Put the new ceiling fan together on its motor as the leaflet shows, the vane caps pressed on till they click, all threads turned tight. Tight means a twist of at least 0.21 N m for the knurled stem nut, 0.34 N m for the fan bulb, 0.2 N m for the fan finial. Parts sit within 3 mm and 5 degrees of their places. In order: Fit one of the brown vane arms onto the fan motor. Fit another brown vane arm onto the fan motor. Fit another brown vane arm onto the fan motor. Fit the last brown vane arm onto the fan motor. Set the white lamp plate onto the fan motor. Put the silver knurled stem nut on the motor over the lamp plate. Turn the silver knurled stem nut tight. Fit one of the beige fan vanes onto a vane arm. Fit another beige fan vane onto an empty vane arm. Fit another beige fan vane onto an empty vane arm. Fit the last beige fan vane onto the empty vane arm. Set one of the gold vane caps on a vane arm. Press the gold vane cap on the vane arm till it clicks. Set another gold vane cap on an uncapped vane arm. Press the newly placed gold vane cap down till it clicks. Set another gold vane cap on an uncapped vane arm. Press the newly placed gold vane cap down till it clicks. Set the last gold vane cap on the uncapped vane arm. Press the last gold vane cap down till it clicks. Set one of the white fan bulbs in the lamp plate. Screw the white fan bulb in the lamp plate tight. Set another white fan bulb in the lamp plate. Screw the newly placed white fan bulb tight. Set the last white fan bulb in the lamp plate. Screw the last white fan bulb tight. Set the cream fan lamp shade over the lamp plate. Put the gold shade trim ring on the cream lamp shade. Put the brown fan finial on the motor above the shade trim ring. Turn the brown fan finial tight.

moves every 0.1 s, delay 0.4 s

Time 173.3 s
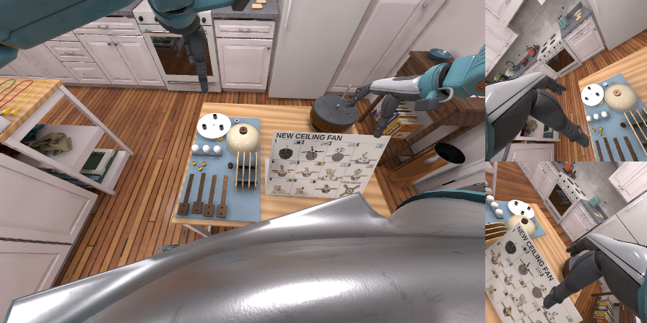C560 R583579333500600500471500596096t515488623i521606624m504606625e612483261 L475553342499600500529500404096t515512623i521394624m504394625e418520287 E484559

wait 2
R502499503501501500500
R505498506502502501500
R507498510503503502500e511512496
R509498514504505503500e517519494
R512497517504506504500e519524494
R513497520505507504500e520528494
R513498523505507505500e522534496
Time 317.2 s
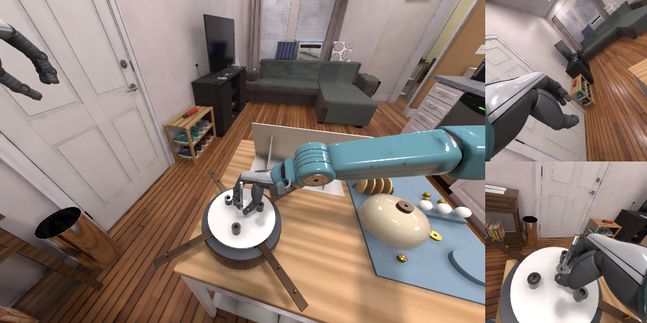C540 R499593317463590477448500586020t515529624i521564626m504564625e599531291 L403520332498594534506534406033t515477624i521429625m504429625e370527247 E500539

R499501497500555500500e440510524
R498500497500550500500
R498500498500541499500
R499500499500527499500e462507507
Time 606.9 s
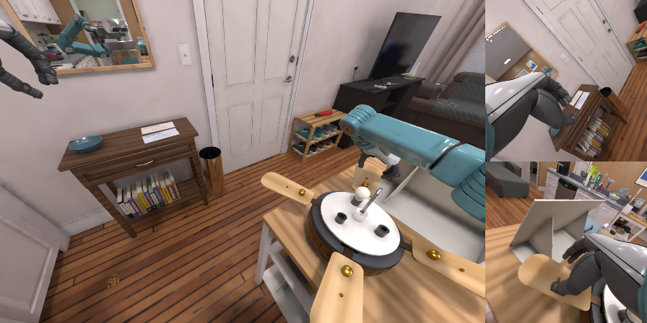C540 R613593356522594527578500437061t515509624i521585626m504585625e602547290 L403520332498594534505534406026t515474624i521432625m505432625e369524245 E500539

hold
hold
hold
hold
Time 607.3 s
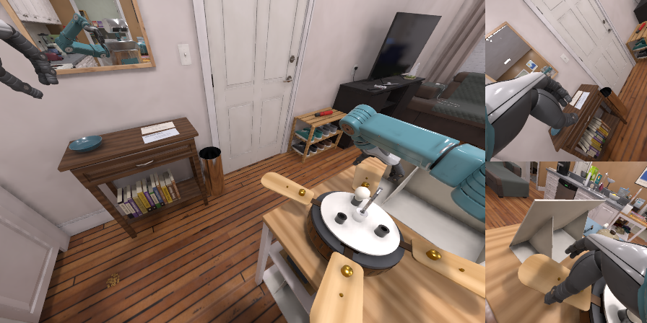C540 R613593356522594527578500437094t515492624i522601626m504601625e602547290 L403520332498594534505534406026t515474624i521432625m505432625e369524245 E500539

hold
R500501501
R499507501
R499513500
R500515500500499501500
R500514501
R500509500
hold
R500500500
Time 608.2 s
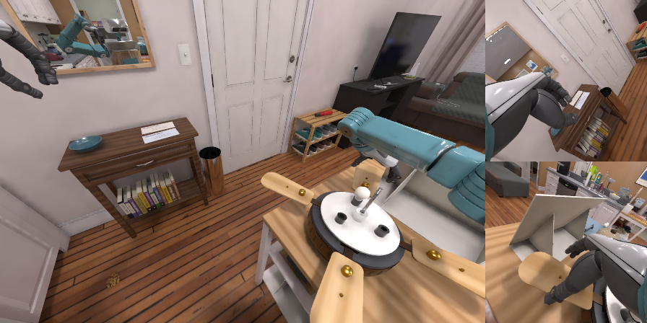C540 R613597356522594527578500438094t515492624i522601626m504601625e602550290 L403520332498594534505534406026t515474624i521432625m505432625e369524245 E500539

hold
hold
R500502500
R500505500
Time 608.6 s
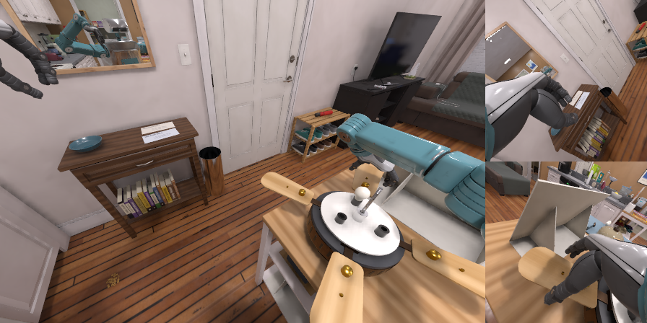C540 R613600356521594527579501438094t515492624i522601626m504601625e602551290 L403520332498594534505534406026t515474624i521432625m505432625e369524245 E500539

R500506500
R500506500
R500506500
R500505500
R500503500
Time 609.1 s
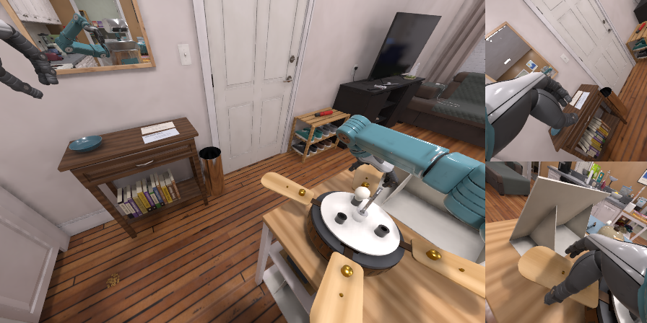C540 R613601356521594527579501438094t515492624i522601626m504601625e602551290 L403520332498594534505534406026t515474624i521432625m505432625e369524245 E500539

hold
hold
hold
Rt500506500i500495500m500495500
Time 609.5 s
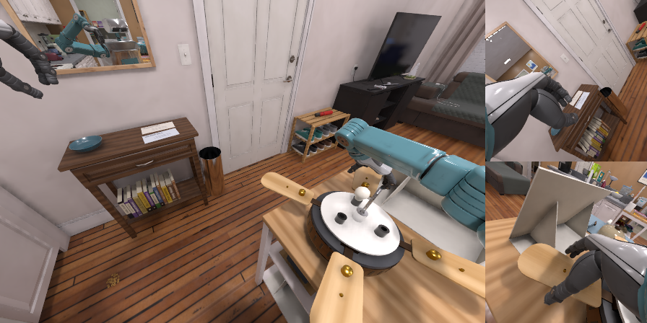C540 R613604356521594527579501438094t515492624i522601626m504601625e601552290 L403520332498594534505534406026t515474624i521432625m505432625e369524245 E500539

hold
Rm500495500
Rt500505500i500497500m500495500
Rt500505500i500496500m500495500
Rt500506500m500495500
Rt500505500i500496500m500495500
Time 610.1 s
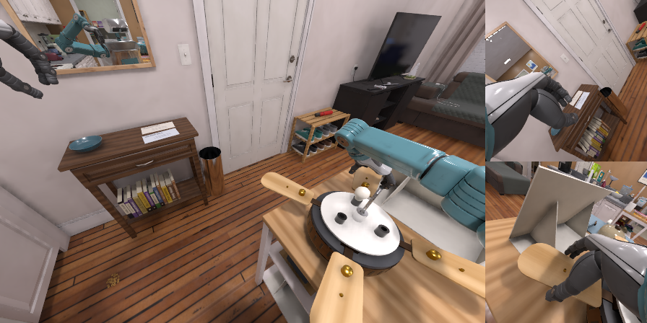C540 R613604356521594527579501438083t516498624i521596626m504596625e601553290 L403520332498594534505534406026t515474624i521432625m505432625e369524245 E500539

Rt499500500i500501500m500499500
Rt500508501i500496501m500498500
Rt500517501i499491501m500496500
Rt501524499i499486500m500493499
Rm500492499
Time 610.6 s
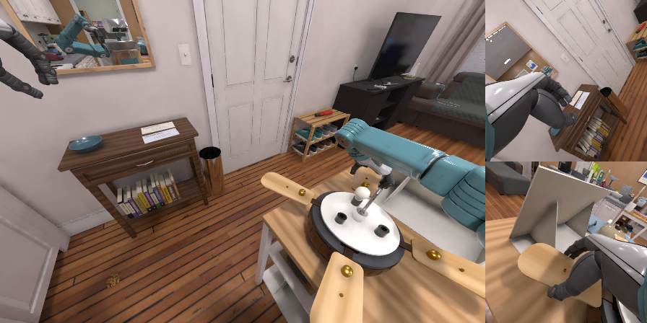C540 R613604356521594527579501438075t515502624i521593626m504591625e601553290 L403520332498594534505534406026t515474624i521432625m505432625e369524245 E500539

hold
R500500500
hold
R499500501500499500500
R497500502500497500500
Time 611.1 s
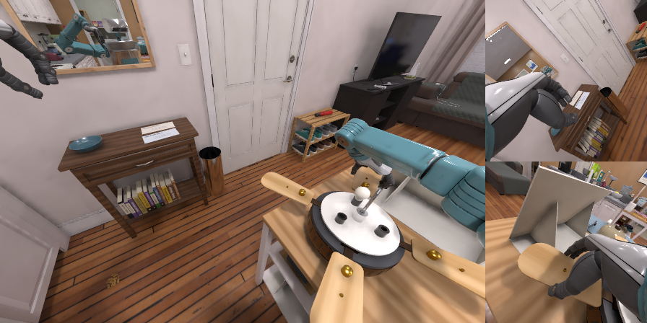C540 R613604356521594527579501438073t515504625i521592625m504591625e601553290 L403520332498594534505534406026t515474624i521432625m505432625e369524244 E500539

R496500503500496500500
R496500503500497500500
R497500502500498500500
hold
Rt501520499i500485501
hold
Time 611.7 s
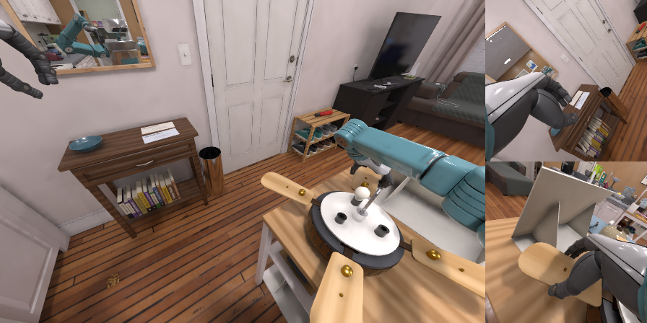C540 R612604357520594528581500441072t515505625i521593625m504592625e601553290 L403520332498594534505534406026t515474624i521432625m505432625e369524245 E500539

hold
hold
R498500502500499500500
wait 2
R498500501
hold
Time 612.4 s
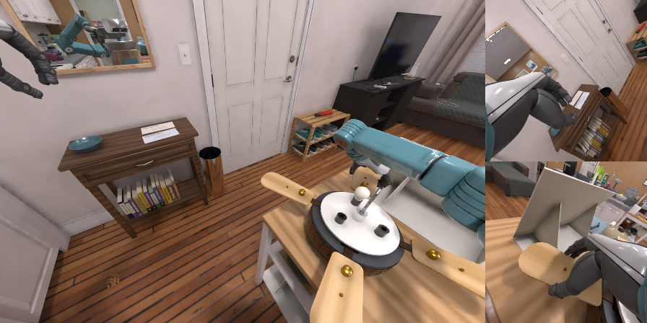C540 R612604357520594528581500442073t515505625i521593625m504592625e601553290 L403520332498594534505534406026t515474624i521432625m505432625e369524245 E500539

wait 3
Rt500510500i500492501m500496500
R499500501t499500500i500500501m500499500
R500500500500501501500t500499500i500501500m500501500
Rt500498500i500501500m500501500
R500500500500501500500t500498500i500501500m500502500
Rt500497500i500502500m500502500
Rt500490500i500508499m500508500
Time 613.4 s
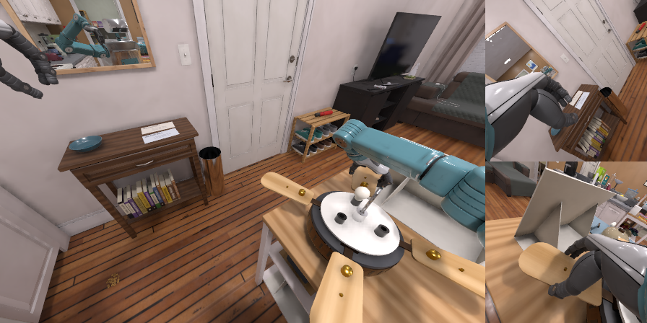C540 R612604358520594528582500442075t515505625i521595626m504593625e601553290 L403520332498594534505534406026t515474624i521432625m505432625e369524245 E500539

Rt500489500i500508499m500508500
Ri500505499m500505500
Ri500499500
Ri500498501
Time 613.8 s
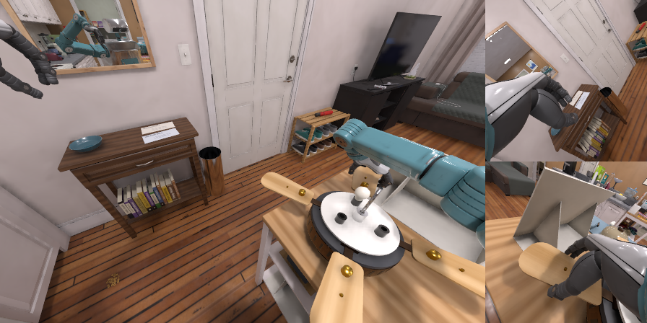C540 R612604357520594528581500442080t515502625i521597626m504596625e601553290 L403520332498594534505534406026t515474624i521432625m505432625e369524245 E500539

hold
R500499500
R500491500
R500483500
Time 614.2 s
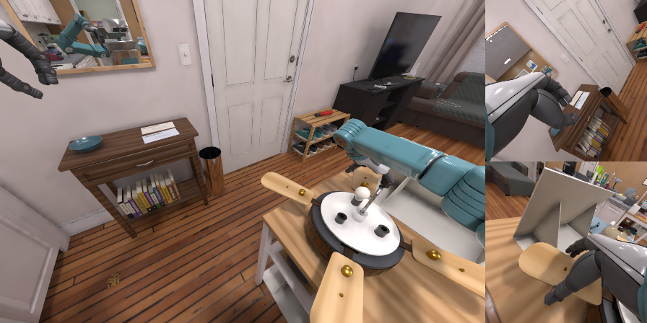C540 R612604357520594528581500441096t515492624i521603625m504602625e601553290 L403520332498594534505534406026t515474624i521432625m505432625e369524245 E500539

R500480500e502488500
R500481500
R501488500
hold
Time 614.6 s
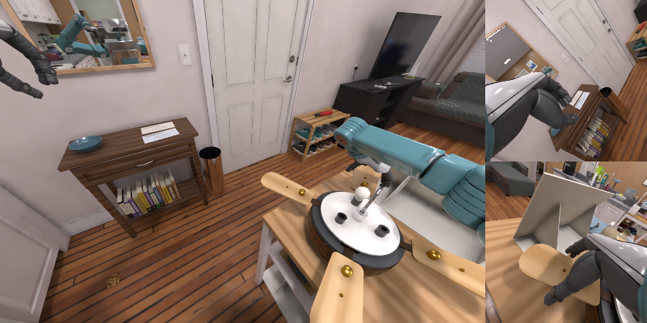C540 R612600357520594528581500441096t515492624i521602625m504602625e602551290 L403520332498594534505534406026t515474624i521432625m505432625e369524245 E500539

R500500500
hold
R500498500t500503500i500499500m500497500
R500490500499499500500t500509500i500493500m500491500
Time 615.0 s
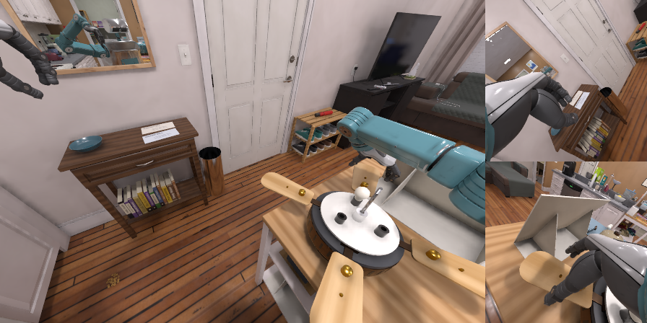C540 R612595357520594528581500441096t515492624i521602625m504602625e602548290 L403520332498594534505534406026t515474624i521432625m505432625e369524244 E500539

R500479500499497500500t500512500i500489500m500488500
R500462500498494501500t500512500i500489500m500488500
R501448500496492502500t500512500i500490500m500488500e504466497
R503440499495491502500t500513500i500489500m500488500e502454496
R508439496495490501500t500506500i500490500m500490500e503454493
